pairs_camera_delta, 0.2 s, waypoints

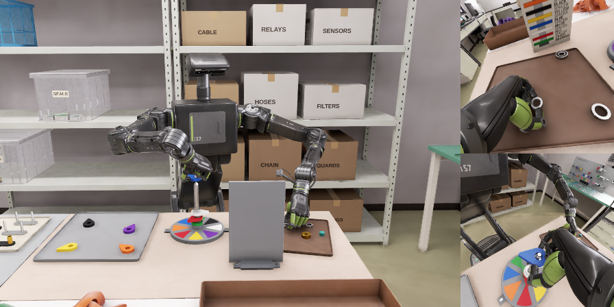R -125 96 1332, -18 80 56, 86 -14 48, 23, tips 17 20 107, 17 72 107, 6 44 64, -10 43 57, -22 41 52. L 209 279 1403, -38 90 22, -5 -26 97, 12, tips 17 -27 107, 17 -66 108, 6 -43 74, -10 -40 66, -22 -39 59. Base. Camera 642, 0 -96 -26

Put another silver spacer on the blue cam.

R: position x=+0 y=+14 z=+4 rotation rx=+0.0 ry=-0.1 rz=-0.1 grip=-15 thumb thumb_x=+1 thumb_y=+3 thumb_z=-1 index index_x=+0 index_y=-5 index_z=-2 middle middle_x=+0 middle_y=+0 middle_z=+0 ring ring_x=+0 ring_y=+0 ring_z=+0 little little_x=+0 little_y=+0 little_z=+0 | L: position x=+1 y=+1 z=+1 rotation rx=+0.0 ry=+0.0 rz=-0.1 grip=-12 thumb thumb_x=+0 thumb_y=-2 thumb_z=-1 index index_x=+0 index_y=+2 index_z=-1 middle middle_x=+0 middle_y=+0 middle_z=-1 ring ring_x=+0 ring_y=-1 ring_z=+0 little little_x=+0 little_y=+0 little_z=-1 | base forward=+0 left=+0 turn_left=+0.0
